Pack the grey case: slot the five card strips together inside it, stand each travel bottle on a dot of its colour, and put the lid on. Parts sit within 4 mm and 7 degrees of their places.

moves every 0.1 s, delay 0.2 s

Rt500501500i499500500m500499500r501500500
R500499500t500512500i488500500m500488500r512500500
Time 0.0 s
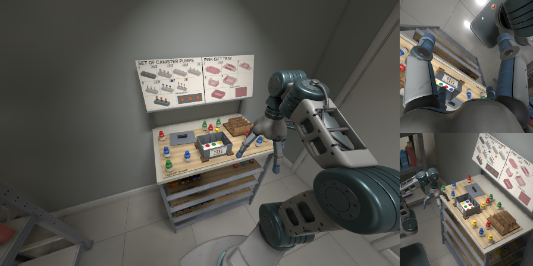C537 R559594344500600500403500477160t500407658i593500658m500593658r407500658e566554277

hold
R500499500t500511500i489500500m500489500r511500500
R500499500t500510499i490500499m500490499r510500499
Rt500511500i489500500m500489500r510500500
Rt500511500i489500500m500489500r511500500
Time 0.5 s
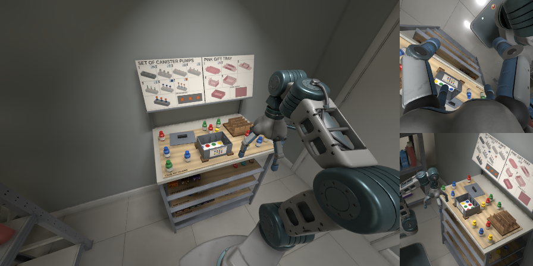C537 R559593344500600500403500477142t500420658i581500658m500581658r419500658e566554277

Rt500512500i489500500m500489500r511500500
Rt500511500i489500500m500489500r511500500
R500499500t500511500i489500500m500489500r511500500
R500494500t500512500i489500500m500489500r511500500e500494500
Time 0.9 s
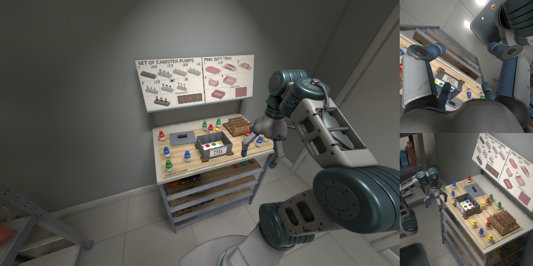C537 R559593344500600500403500477115t500434658i568500658m500568658r432500658e566554277

R500486500t500512500i489500500m500489500r511500500e500486500
R500479500t500512500i489500500m500489500r511500500e500480500
R500475500t500512500i488500500m500488500r512500500e500478501
R500474500t500512500i488500500m500488500r512500500e499478502
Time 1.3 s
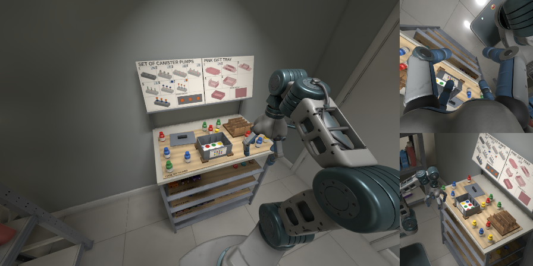C537 R559593344500600500403500477088t500448658i556500658m500556658r444500658e566553277

R500477500t500513500i487500500m500487500r513500500e500479501
R500482500t500513500i487500500m500487500r513500500e500480499
R500489500t500513500i487500500m500487500r513500500e501482497
Rt500513500i487500500m500487500r513500500
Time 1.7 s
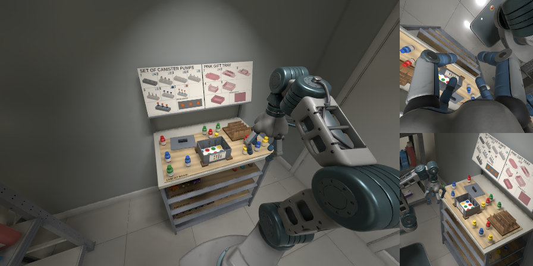C537 R559591344500600500403500477059t500463658i542500658m500542658r458500658e566553278

Rt500506499i487500499m500487499r513500499
Rt500506499i491500499m500491499r512500499
Rt500509496i487500495m500487495r513500495
Rt500502500i496500500m500496500r504500500
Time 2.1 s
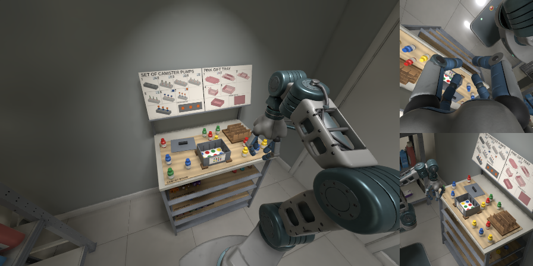C537 R559593344500600500403500477032t500476657i527500658m500527658r473500658e566554277

Rt500507497i487500495m500487495r512500495
Rt500514492i475500486m500475486r524500486
Rt500502500i497500499m500497499r503500499 B500500494
Rt500493504i509500505m500509505r491500505 B500500483
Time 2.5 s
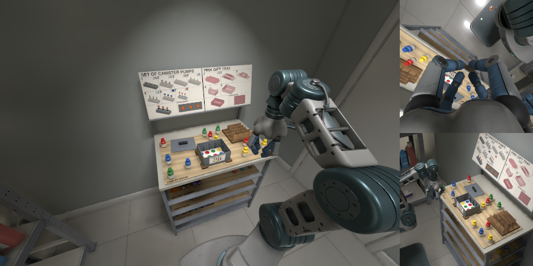C537 R559593344500600500403500477014t500483655i516500655m500516655r484500655e566554277

B500500470
B500500459
B500500449
R501500500 B500500441
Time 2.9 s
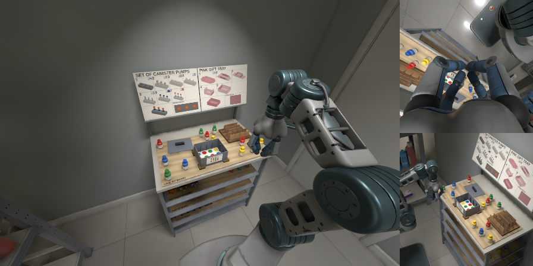C537 R559593344500600500403500477020t500480657i519500657m500519657r481500657e566554276

B500500434
B500500429
B500500425
B500500423
